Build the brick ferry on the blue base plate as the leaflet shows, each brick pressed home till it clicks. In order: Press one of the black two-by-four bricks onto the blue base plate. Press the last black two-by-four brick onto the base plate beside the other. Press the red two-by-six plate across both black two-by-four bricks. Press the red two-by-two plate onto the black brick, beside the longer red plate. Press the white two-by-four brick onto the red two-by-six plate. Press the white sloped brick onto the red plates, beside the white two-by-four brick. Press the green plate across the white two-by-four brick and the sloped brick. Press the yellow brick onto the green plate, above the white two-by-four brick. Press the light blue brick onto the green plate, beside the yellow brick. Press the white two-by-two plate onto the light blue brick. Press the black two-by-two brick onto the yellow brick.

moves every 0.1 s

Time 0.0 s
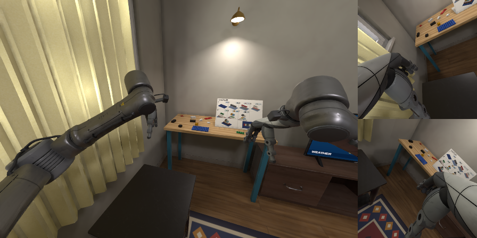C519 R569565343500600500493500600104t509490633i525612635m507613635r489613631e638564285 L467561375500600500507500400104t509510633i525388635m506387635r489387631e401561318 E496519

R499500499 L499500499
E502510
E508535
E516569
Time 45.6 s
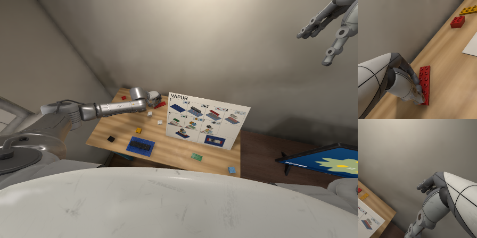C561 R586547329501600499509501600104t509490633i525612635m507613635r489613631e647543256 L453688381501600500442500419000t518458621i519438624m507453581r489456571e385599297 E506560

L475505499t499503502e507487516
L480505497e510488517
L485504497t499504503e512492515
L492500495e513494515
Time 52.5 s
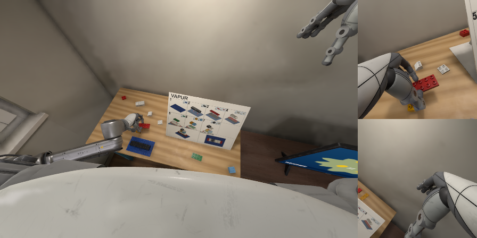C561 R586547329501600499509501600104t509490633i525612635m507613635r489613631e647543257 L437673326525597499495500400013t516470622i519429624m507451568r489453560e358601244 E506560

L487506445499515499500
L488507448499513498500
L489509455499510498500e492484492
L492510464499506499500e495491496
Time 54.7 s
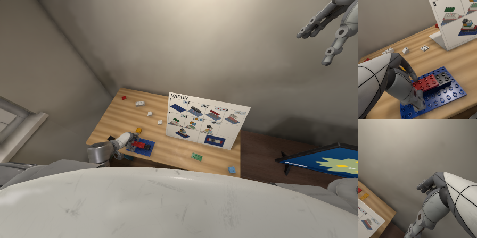C561 R586547329501600499509501600104t509490633i525612635m507613635r489613631e647543257 L432682301526596497478503403013t516470622i518429624m507452570r489454562e354595221 E506560

L500505498t502486496i502513495
L500509498t502482494i503517492m500500499
L500512498t503474490i505525487
L501514498t503471489i506528485m500500499r500499499
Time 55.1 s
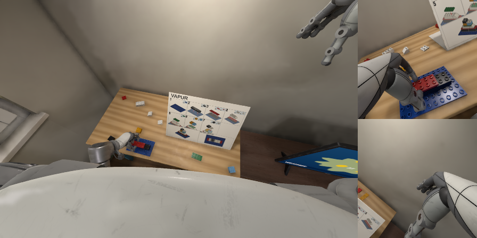C561 R586547329501600499509500600104t509490633i525612635m507613635r489613631e647543258 L432683302526596497478503403014t516470621i518429623m507452569r489454562e355596221 E506560

L501516498t503470489
L501518497t503469489
L501517497t503469489m500500499
Lt503468489
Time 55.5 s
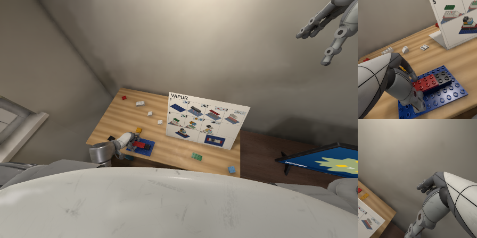C561 R586547330501600499509501600104t509490633i525612635m507613635r489613631e647543258 L432684302526596497478503403015t516472621i518430621m507452568r489453561e355597221 E506560

L500515496t503467488r500500499
Lt503475492i504521491
L499506496t500491499i501508498r499500500
L499501496t500501500i500501500r500500501
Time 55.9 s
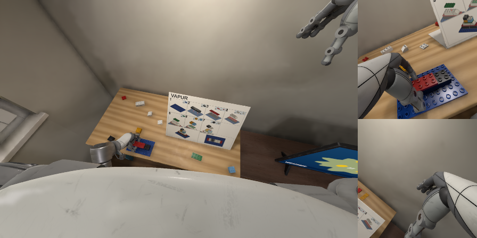C561 R586547330501600499509501600104t509490633i525612635m507613635r489613631e647543257 L432685302526596497478503402015t516472622i519430622m507452568r489453560e356598220 E506560

L499498497i499500500
L498496497t500502500i500500499
L499496497i500499500
L500498498t500502500i500497500
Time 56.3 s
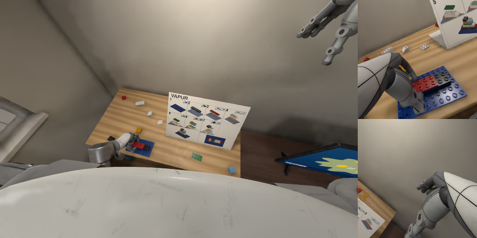C561 R586547329501600499509501600104t509490633i525612635m507613635r489613631e647543257 L432683301526596497478503403018t516474622i518429622m507452568r489453561e355596220 E506560

Lt499506500i499492501m500501504r500501503
Li499492501m500501506r500503506
Li499494501m500500508r500503507
L499501498t500501500m500500507r500502506
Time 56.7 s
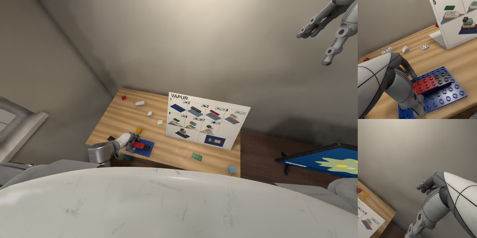C561 R586547329501600499509501600104t509490633i525612635m507613635r489613631e647543257 L432683301526596497478503403028t515480622i517420623m507452575r489456567e355596220 E506560

L499500498i499498500m500500506r500501504
L500496498r500500503
L500491500i500499500m500500503
L496486507500499500500
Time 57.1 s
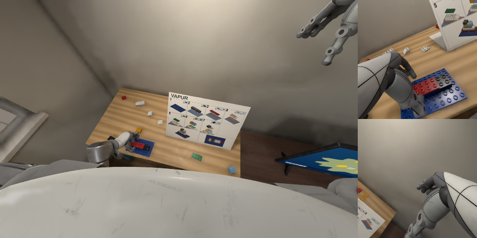C561 R586547329501600499509501600104t509490633i525612635m507613635r489613631e647543257 L431680302526596497478503402028t515480622i517419623m507453580r489457571e354594221 E506560

L491483516500498500500
L485485528500495501500e493488543
L481489539501492503500e496493548
L479493544501491504500e500498548
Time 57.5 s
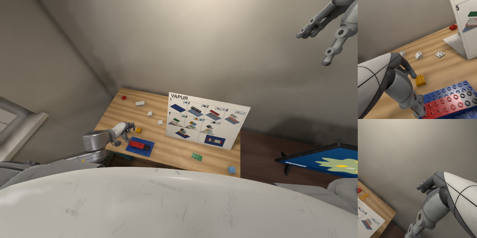C561 R586547329501600499509501600104t509490633i525612635m507613635r489613631e647543257 L424674316524597499487503401028t515480622i517419623m507453580r489456571e350589230 E506560

L478495546500490504500
L477497547500489504500
L477498547500489505500
L478498546500489505500
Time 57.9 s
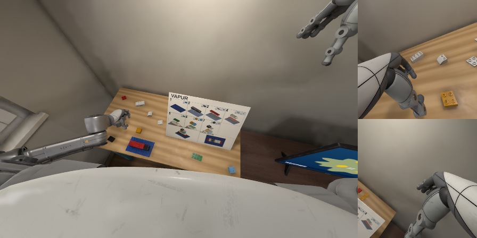C561 R586547329501600499509501600104t509490633i525612635m507613635r489613631e647543257 L414672338518598502503501400028t515480622i517419623m507453580r489456571e351588243 E506560

L478499547500489505500
L478500547500489505500e516509548
L478499547500489505500
L477499547499489505500
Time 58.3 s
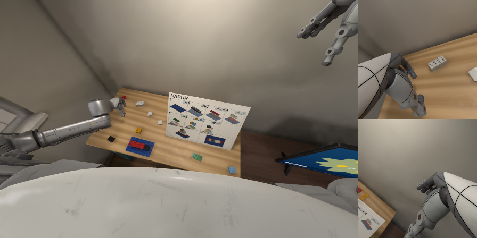C561 R586547329501600499509501600104t509490633i525612635m507613635r489613631e647543257 L404672359511599503519501402028t515480622i517419623m507453580r489456571e354589257 E506560

L477500546499489505500
L478500547499489505500
L478502547499489505500
L478504546499489505500e537512553
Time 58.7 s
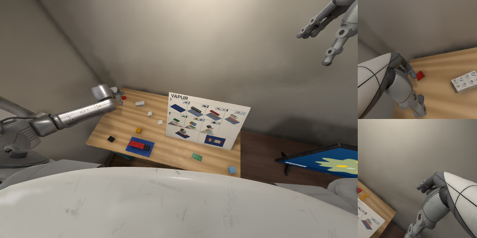C561 R586547329502600499509501600104t509490633i525612635m507613635r489613631e647543256 L393672380504600501535499406028t515480622i517419623m507453580r489456571e362592272 E506560

L479507544499490504500
L482511537500493503500
L487514526500496502500
L492515513500498502500
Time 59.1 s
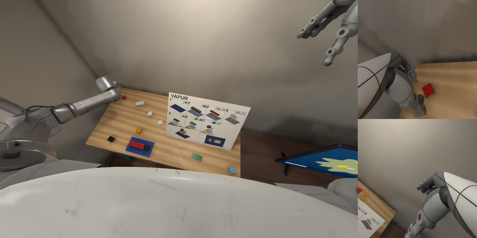C561 R586547329502600499509501600104t509490633i525612635m507613635r489613631e647543256 L386676396501600499543499410028t515480622i517419623m507453580r489456571e371594285 E506560

L497513503
L500509498
hold
hold
hold
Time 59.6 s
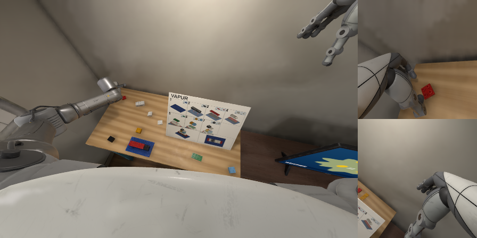C561 R586547329501600499509501600104t509490633i525612635m507613635r489613631e647543256 L385679397500600500544500410028t515480622i517419623m507453580r489456571e374596287 E506560

L501508497
L502515497
L503520496
L502521496
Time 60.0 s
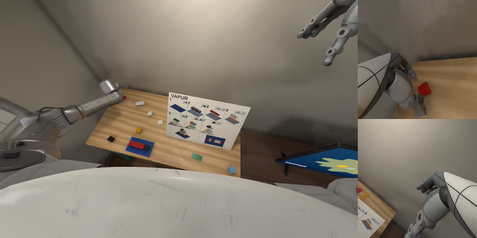C561 R586547329501600499509501600104t509490633i525612635m507613635r489613631e647543256 L386684396500600500544500410028t515480622i517419623m507453580r489456571e377599287 E506560

L502517496
L501511496t500499500i500501500
L500507496t501495500i501505500
L500505496t501492500i501508500
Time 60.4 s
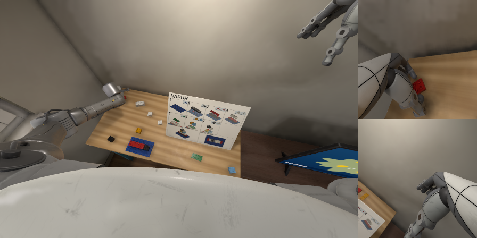C561 R586547329501600499509501600104t509490633i525612635m507613635r489613631e647543256 L386689396500600500543500410026t515479622i517420623m507453580r489456571e380602288 E506560

Lt502489500i501510500
L500502497t500499500i500502500m500500499
Lt500496499i500505499m500500497r500500498
Lt500497499m500500496r500500497
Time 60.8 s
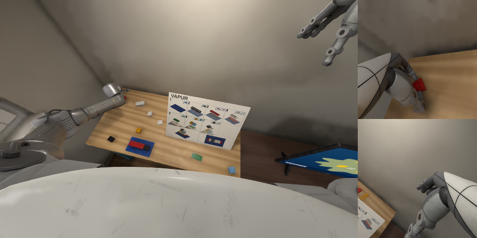C561 R586547329501600499509501600104t509490633i525612635m507613635r489613631e647543256 L386690396500600500543500410015t516472622i518428623m507453579r489456570e381603288 E506560

Lr500500497
Lt500496499m500500497r500500497
Li500503499m500500497r500499497
hold
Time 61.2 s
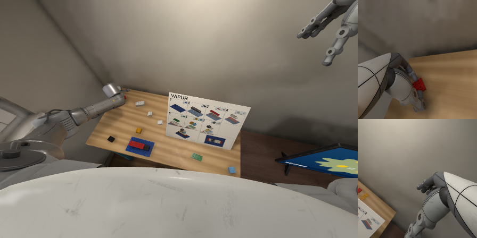C561 R586547329501600499509501600104t509490633i525612635m507613635r489613631e647543256 L386690396500600500543500410014t516471621i518429623m507453574r489456566e381603288 E506560

Lt500496500m500500498
L500500496
L500498496
L500497497
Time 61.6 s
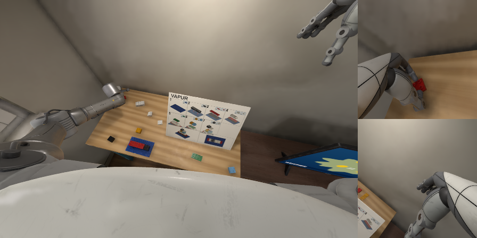C561 R586547329501600499509501600104t509490633i525612635m507613635r489613631e647543256 L386689396500600500543500410013t516470622i518429623m507453573r489455566e380602287 E506560

L500496497t500495499i501505499r500500499
L501489496t500495499i501506499m500500499
L502483494t500494498m500500498r500499498e509493515
L506479486500501500500t500492498i501508498m500499497r500499498e501491509
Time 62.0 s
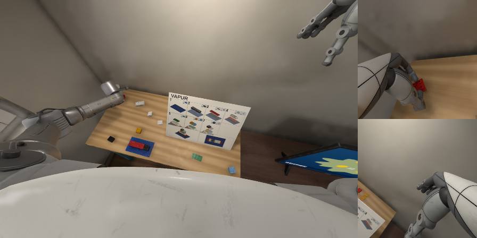C561 R586547329501600499509501600104t509490633i525612635m507613635r489613631e647543256 L387683395500600500543500410013t516470622i518429623m507453572r489455564e377600286 E506560

L512477477500503499500t500491498i501509497r500499497
L518482466500506499500t500491498m500499497
L523488458500508499500t501491497r500499498
L525493454500509498500t501490497
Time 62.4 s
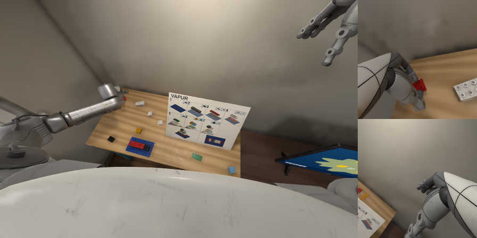C561 R586547329501600499509501600104t509490633i525612635m507613635r489613631e647543256 L396675381501600502534501406014t516470622i518429624m507451569r489454561e367596277 E506560

L525496453500510498500t501490497m500500499r500499499e493500489
L526499453500510498500t501491497e495500491
L526501453499510498500t501491497
L526502452499510498500t501491497
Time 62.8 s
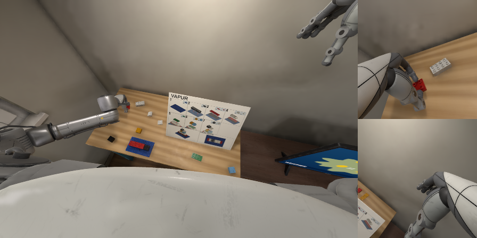C561 R586547329501600499509501600104t509490633i525612635m507613635r489613631e647543256 L408674361503600502520501402014t516470622i518429624m507451568r489453561e359593265 E506560

L526502452500510498500t501491497
L527503453500510498500t501491498
L527503453499510498500e501505495
L526503453499510498500e501504496
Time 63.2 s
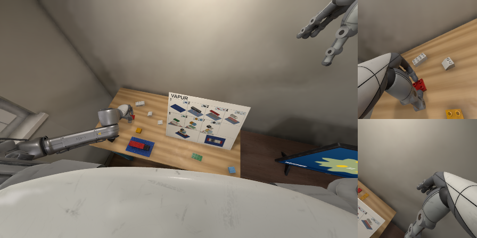C561 R586547329501600499509501600104t509490633i525612635m507613635r489613631e647543257 L420674342506600501506501400013t516470622i518429624m507451568r489453561e356594255 E506560

L525503453499510498500t501491497e502505495
L526503453499510498500t501491497e503507495
L526503452499510498500t501491497e503508495
L526503453500510498500t501491497e504509496
